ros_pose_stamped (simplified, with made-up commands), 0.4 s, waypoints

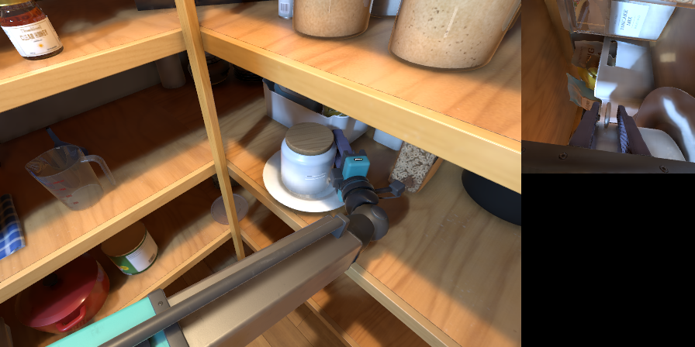R 811 -556 108, 99 10 0, 0 0 -100, 34. Camera 227 -410 565, 70 8 -71, 6 -100 -6
pose: {position: {x: 0.8114, y: -0.5559, z: 0.1077}, orientation: {x: -0.525, y: 0.474, z: -0.473, w: 0.525}}
gripper: {position: 0.0339}

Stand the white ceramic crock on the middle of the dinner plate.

pose: {position: {x: 0.8024, y: -0.5614, z: 0.1074}, orientation: {x: -0.524, y: 0.475, z: -0.472, w: 0.526}}
gripper: {position: 0.0340}
